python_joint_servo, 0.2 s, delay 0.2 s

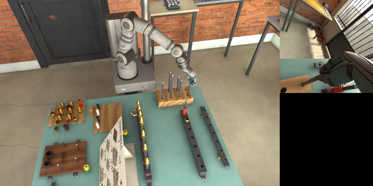R joints -47 6 9 113 -21 28 32, 327 367 170, -2 0 -100, 77 64 -1, 2, tips 14 34 104, 20 45 105, 4 51 106. Torso joints 550. Base. Camera 1207 -4 1070, -68 5 -73, 12 99 -5
arm.servo_j([-0.812, 0.101, 0.162, 1.968, -0.363, 0.483, 0.551])
arm.gripper.move(0.002)
arm.move_thumb(0.014, 0.034, 0.104)
arm.move_index(0.020, 0.045, 0.105)
arm.move_middle(0.004, 0.051, 0.106)
torso.move(0.550)
base.move(0.000, 0.000, 0.000)

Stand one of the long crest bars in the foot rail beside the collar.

arm.servo_j([-0.807, 0.087, 0.167, 1.951, -0.339, 0.512, 0.525])
arm.gripper.move(0.000)
arm.move_thumb(0.014, 0.044, 0.100)
arm.move_index(0.019, 0.043, 0.104)
arm.move_middle(0.005, 0.044, 0.103)
